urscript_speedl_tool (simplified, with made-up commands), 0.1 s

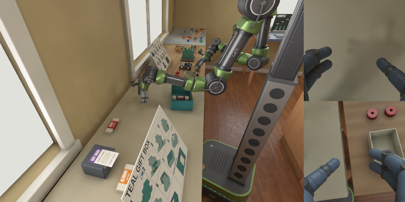R 362 570 1317, -54 82 19, 32 0 95, 46, tips 0 -32 146, 12 31 146, -12 31 147. L -87 596 916, -20 97 11, -34 -17 92, 71, tips 0 45 145, 12 -44 147, -12 -43 147. Base. Camera 1554, -2 57 82, 100 3 0

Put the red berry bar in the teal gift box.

right: speedl(in_tool([0.000, 0.000, 0.000, 0.00, 0.00, 0.00]), a=5)
right: rq_move(162)
right: set_thumb([0.000, 0.000, 0.000])
right: set_index([0.000, 0.000, 0.000])
right: set_middle([0.000, 0.000, 0.000])
left: speedl(in_tool([0.223, -0.036, 0.044, 0.19, 0.01, -1.02]), a=5)
left: rq_move(111)
left: set_thumb([0.000, 0.000, 0.000])
left: set_index([0.000, 0.000, 0.000])
left: set_middle([0.000, 0.000, 0.000])
set_base([0.000, 0.000, 0.00])
